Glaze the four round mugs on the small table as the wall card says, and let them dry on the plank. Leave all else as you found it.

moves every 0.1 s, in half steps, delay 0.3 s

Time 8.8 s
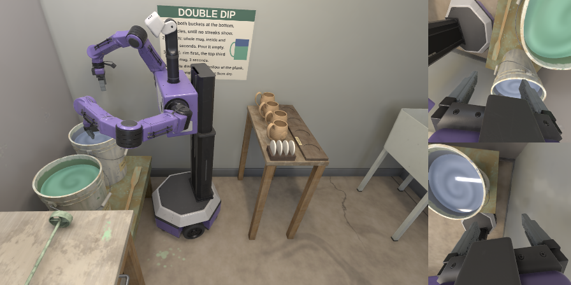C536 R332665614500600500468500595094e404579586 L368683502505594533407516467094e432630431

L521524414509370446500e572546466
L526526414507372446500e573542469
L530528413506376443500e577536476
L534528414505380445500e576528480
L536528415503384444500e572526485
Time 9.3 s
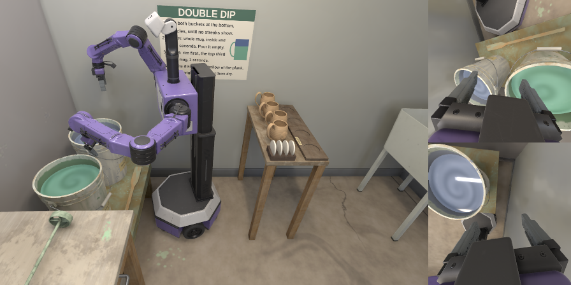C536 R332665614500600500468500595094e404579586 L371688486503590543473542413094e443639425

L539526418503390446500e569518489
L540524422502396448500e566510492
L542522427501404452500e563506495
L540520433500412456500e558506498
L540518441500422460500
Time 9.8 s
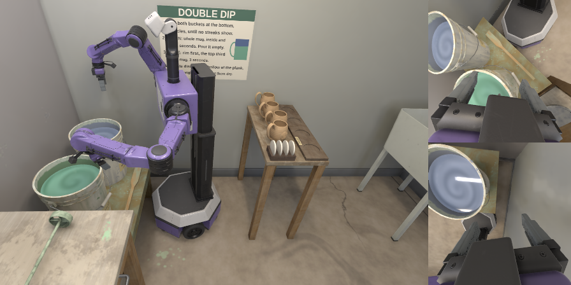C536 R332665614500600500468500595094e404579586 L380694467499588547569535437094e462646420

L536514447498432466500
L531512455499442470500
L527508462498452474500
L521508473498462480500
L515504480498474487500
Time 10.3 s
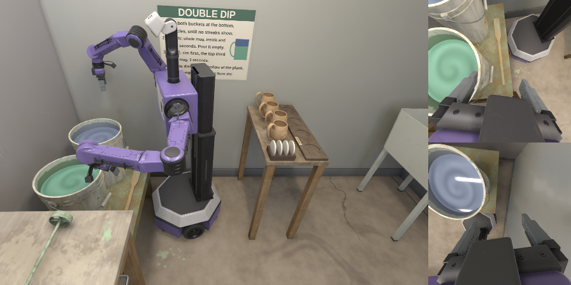C536 R332665614500600500468500595094e404579586 L387697455497589546598512483094e471646420

L509502490501484492500
L504500495
hold
hold
L500500500
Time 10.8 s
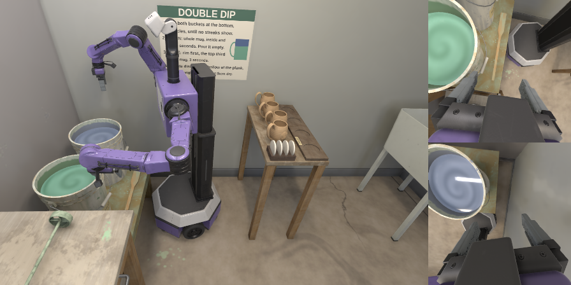C536 R332665614500600500468500595094e404579586 L391698450497589545600500506094e476645420

hold
L500502500500500500460
L500534500500500500460
L500574500500500500464
L500608500
R500500500 L500622500e487530502
L502626501497500501500
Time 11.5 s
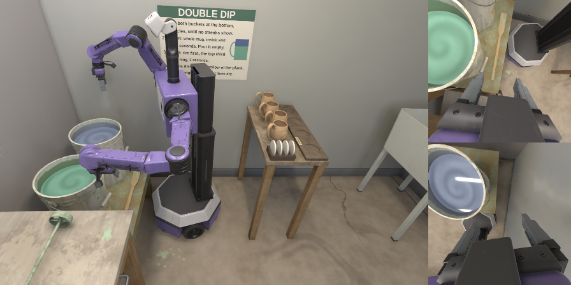C536 R332665614500600500468500595094e404579586 L391700450497589545600500507054e476645420

L502626501
L500626500
L500626500
L500626500
L500626500
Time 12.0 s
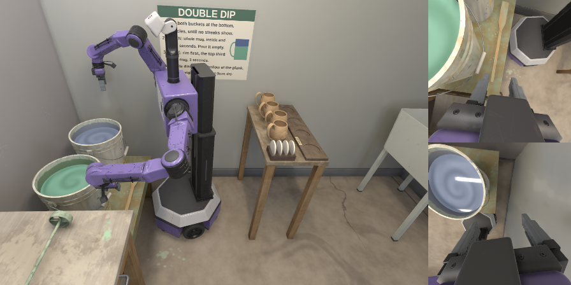C536 R332665614500600500468500595094e404578586 L391727450497589545600500506046e471652420

L500626500
L502626501e467560519
L500624500
L502624501
L500620500
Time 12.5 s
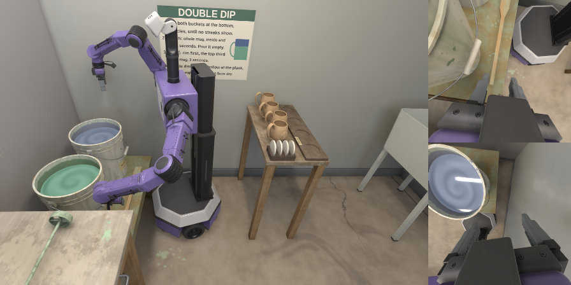C536 R332665614500600500468500595094e404579586 L391754450497589545600500506046e463663423

L500612500
L500588500
L500560500
L501534498
hold
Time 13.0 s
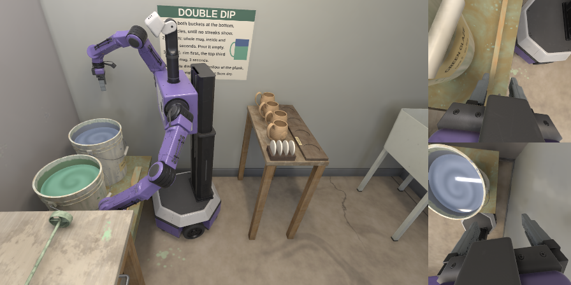C536 R332665614500600500468500595094e404579586 L391777450497589545600500506046e456674428

hold
L500502500
hold
hold
hold
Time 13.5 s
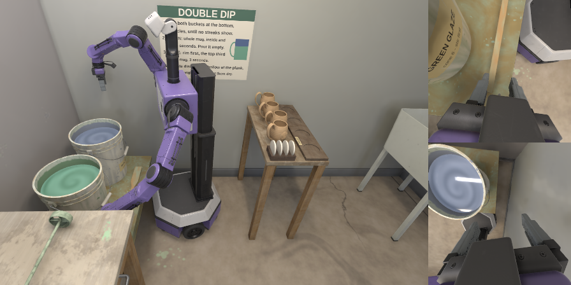C536 R332665614500600500468500595094e404579586 L391786450497589545600500506046e453679431

L486528517502500501500
L475556532504500499500
L470572541506500500500
L474566536
L485554527
L494542519
L498534514
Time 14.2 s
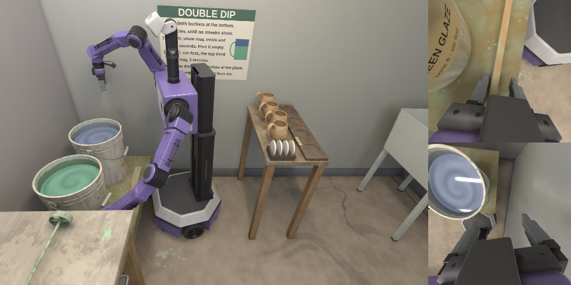C536 R332665614500600500468500595094e404579586 L387794454497588547600500506046e448685437

L500528513
L499518508
hold
hold
hold
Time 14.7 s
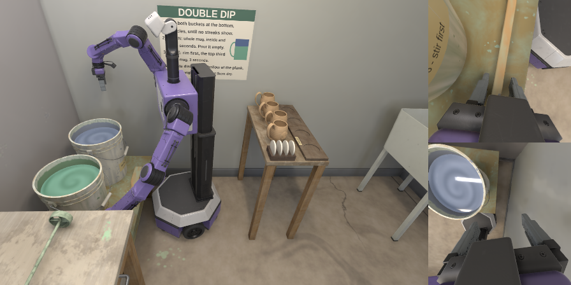C536 R332665614500600500468500595094e404579586 L386803458497588547600500506046e442691446

L500500500500500500460
L500500500500500500460
L500500500500500500463
hold
hold
hold
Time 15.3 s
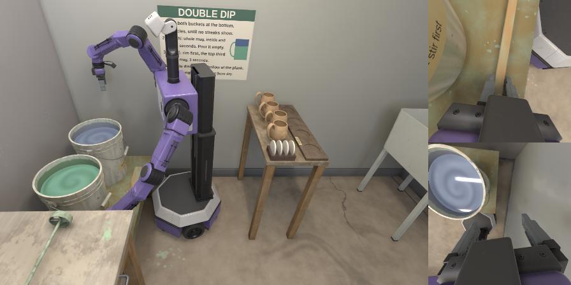C536 R332665614500600500468500595094e404579586 L386804459497588547600500506021e442692447

L504474482494500500500
L509446465487498500500
L515422452482498498500
L520410452480498498500
L519398456479498500500
L517388459477498499500
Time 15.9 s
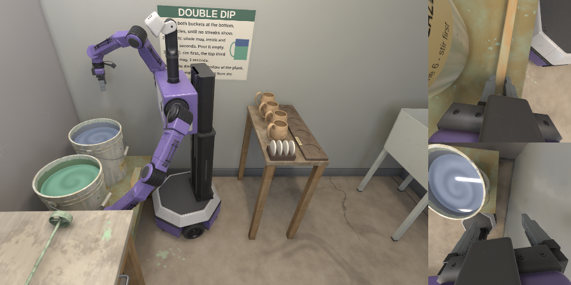C536 R332665614500600500468500595094e404579586 L387799455497590543600500507021e444689442

L515380465477498499500e557418447
L514374469475498498500
L512370475475498500500
L512370481473496500500
L513372487473496500500
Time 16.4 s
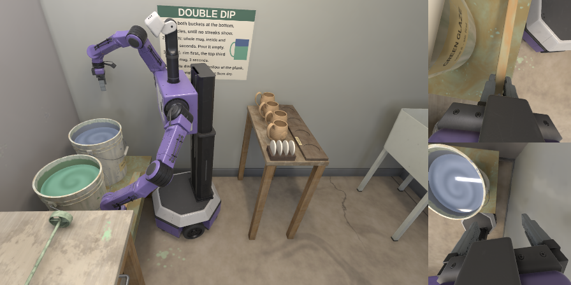C536 R332665614500600500468500595094e404579586 L390777446497597524600501508021e455671427

L513376494475498500500
L513378500475498500500
L513382504475498500500
L512386508473498500500
L510390514473498500500
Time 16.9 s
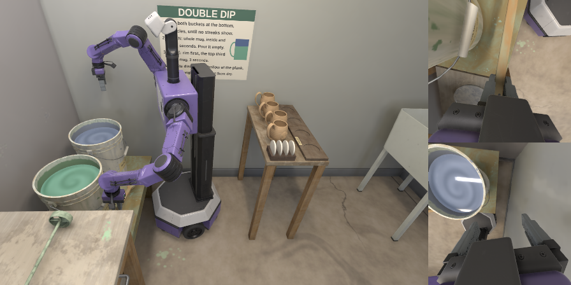C536 R332665614500600500468500595094e404579586 L393750442496600500599504509021e465656421

L511394518473496500500
L511396525473496500500
L512400529473498500500e485488500
L509404532473498500500
L504406535475500500500
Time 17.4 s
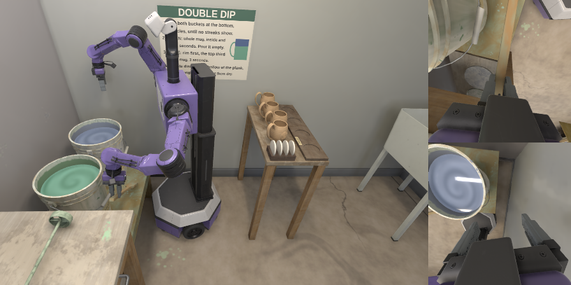C536 R332665614500600500468500595094e404579586 L395724444496597474599507510021e469648420

L497406537476504503500
L483400534478512503500
L471392533482518505500
L455382528483526507500
L449376528485530508500
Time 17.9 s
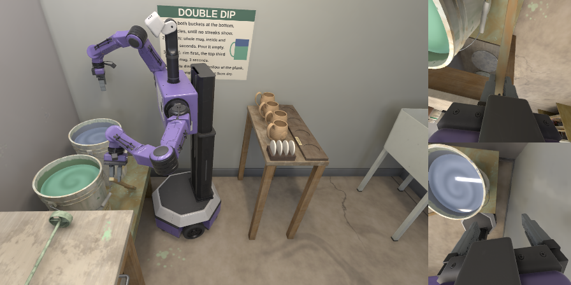C536 R332665614500600500468500595094e404579586 L396706450495590456599509507021e463646420

L445374526484534510500
L447372529484534510500
L450374530484534510500
L456382532486532510500
L469416524491522508500
